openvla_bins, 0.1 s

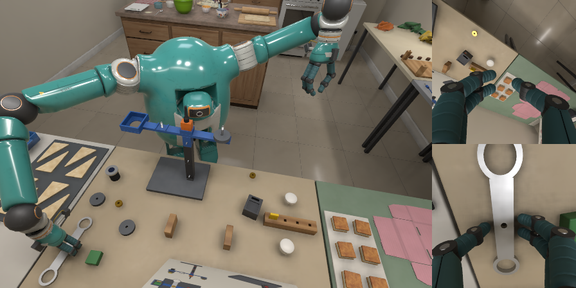R -506 349 727, -3 69 73, 97 20 -14, 40, tips 0 -29 145, 12 28 147, -12 28 147. L 333 -182 714, 4 81 59, 93 -24 27, 23, tips 0 20 145, 12 -20 147, -12 -20 146. Base. Camera 805, 4 -68 -73

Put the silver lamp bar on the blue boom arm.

128 128 128 128 128 128 77 128 130 128 128 126 128 128 126 128 128 128 128 128 128 128 46 128 128 128 128 128 128 128 128 128 128 128 128
